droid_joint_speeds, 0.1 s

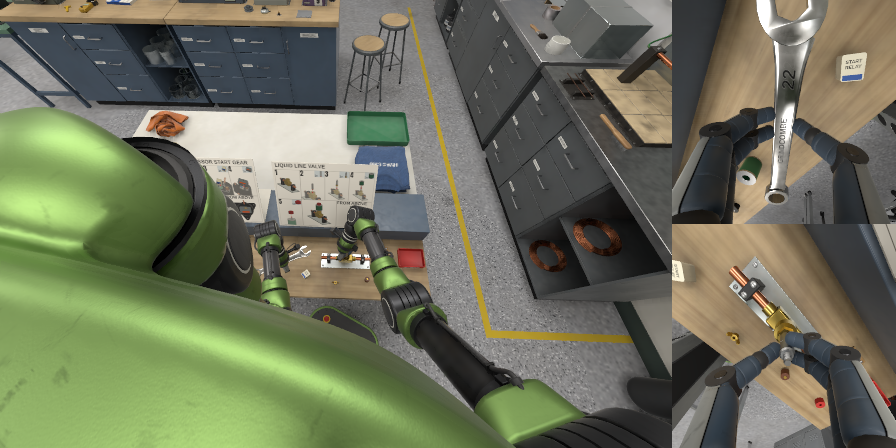R joints -43 26 50 31 -100 51, 391 148 906, 1 1 -100, 99 -17 1, 4, tips 0 -11 144, 12 10 145, -12 10 145. L joints 44 -18 97 5 -110 11, 240 371 874, 9 14 -99, -58 -80 -16, 16, tips 0 17 145, 12 -17 146, -12 -16 146. Torso joints 832. Base. Head 29 63. Camera 87 31 1818, 40 22 -89, 48 -88 0

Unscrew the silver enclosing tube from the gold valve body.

[-0.14, 0.23, -0.40, -0.70, -0.20, -1.20, 1.00, 0.000, -0.048, 0.025, 0.000, 0.040, 0.013, 0.000, 0.043, 0.017, 0.00, 0.00, 0.00, 0.00, 0.00, 0.00, 0.99, 0.000, 0.000, 0.000, 0.000, 0.000, 0.000, 0.000, 0.000, 0.000, 0.000, 0.000, 0.000, 0.00, 0.00, 0.00]
